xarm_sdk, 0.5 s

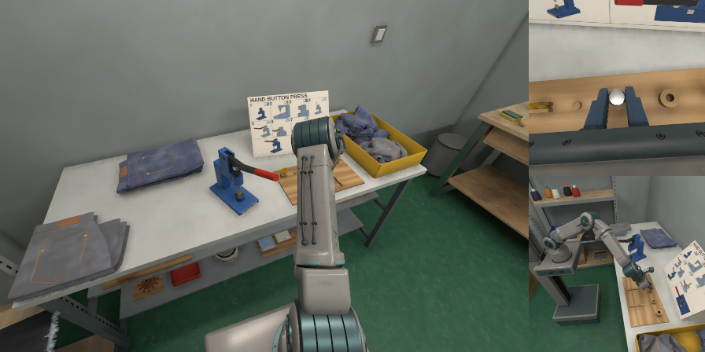R 718 -331 75, 61 3 -79, 6 -100 0, 20. Base. Head -18 43. Camera 3 124 745, 69 -22 -69, -31 -95 0
arm.set_servo_cartesian([717.9, -331.2, 74.8, 180.0, -38.0, 3.2])
arm.set_gripper_position(156)
base.move(0.0, 0.0, 0.0)
head.move(-17.9, 43.3)

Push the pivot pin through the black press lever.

arm.set_servo_cartesian([718.6, -315.6, 132.4, 189.1, -34.1, -2.8])
arm.set_gripper_position(70)
